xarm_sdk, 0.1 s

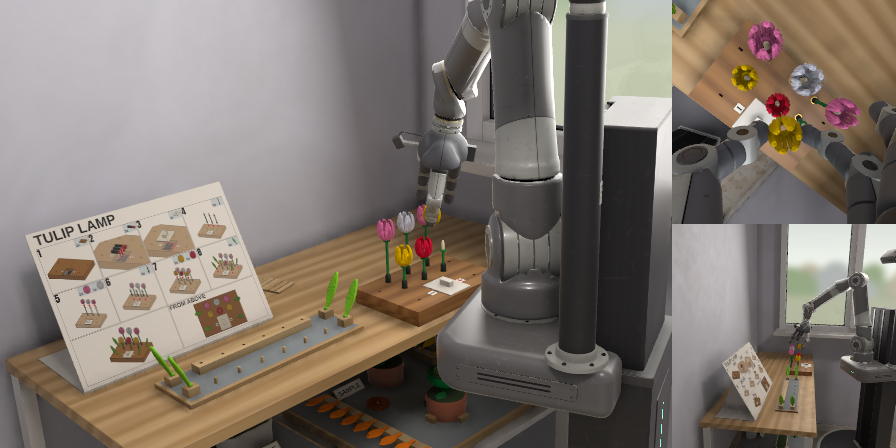R 354 -325 984, 19 -1 -98, 31 -95 7, 29, tips 0 -27 176, 30 94 176, 0 26 178, -30 97 176. Base. Camera -342 1381 1608, 45 -83 -33, -89 -46 -6
arm.set_servo_cartesian([354.5, -325.2, 984.0, 176.1, -10.5, 18.7])
arm.set_gripper_position(163)
arm.move_thumb(0.0, -26.7, 175.6)
arm.move_index(30.3, 94.0, 176.2)
arm.move_middle(0.0, 25.9, 177.9)
arm.move_ring(-30.3, 97.0, 175.7)
base.move(0.0, 0.0, 0.0)

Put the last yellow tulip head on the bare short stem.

arm.set_servo_cartesian([347.6, -361.5, 963.9, 176.4, -10.1, 23.2])
arm.set_gripper_position(82)
arm.move_thumb(0.0, -19.3, 173.0)
arm.move_index(30.3, 94.0, 176.1)
arm.move_middle(0.0, 13.8, 174.6)
arm.move_ring(-30.3, 96.6, 175.9)
base.move(-0.1, 0.0, 0.0)
